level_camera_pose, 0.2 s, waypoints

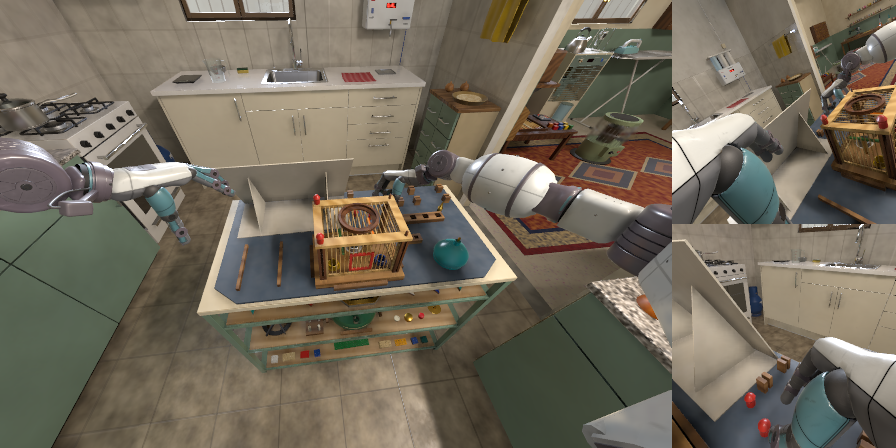R 166 547 649, -45 86 -23, -45 0 89, 17, tips 21 32 153, 23 84 155, 9 54 93. L -297 349 377, 25 96 15, -46 25 -85, 119, tips 21 14 152, 30 -129 154, 5 -130 155. Base. Head -14 46. Camera 627, 0 72 70, 100 0 0
R542637412455586477455500589017t500500500i500500500m500500500 L426587344525596515454525415119t500500500i500500500m500500500 B500500500 E500500

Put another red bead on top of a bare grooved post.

R540641411455586478455500589017m500501500 Lt500499501i500501500
